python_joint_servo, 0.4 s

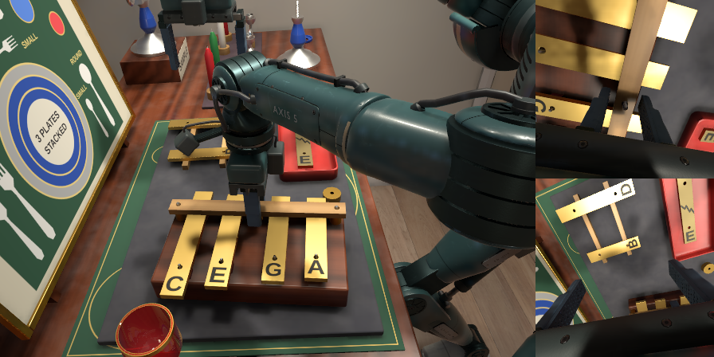R joints 119 40 -112 70 -69 96 -48, 546 -300 221, 1 0 -100, -96 27 -1, 110. L joints 99 -3 -102 62 103 -83 48, 509 -65 79, 1 0 -100, -27 -96 0, 38. Torso joints 263. Base. Camera 543 380 504, -10 -76 -64, -98 17 -6
right.servo_j([2.084, 0.706, -1.948, 1.222, -1.206, 1.668, -0.835])
right.gripper.move(0.110)
left.servo_j([1.726, -0.055, -1.783, 1.082, 1.803, -1.449, 0.838])
left.gripper.move(0.038)
torso.move(0.263)
base.move(0.000, 0.000, 0.000)

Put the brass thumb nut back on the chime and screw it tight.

left.servo_j([1.730, -0.055, -1.780, 1.082, 1.805, -1.454, 0.838])
left.gripper.move(0.045)
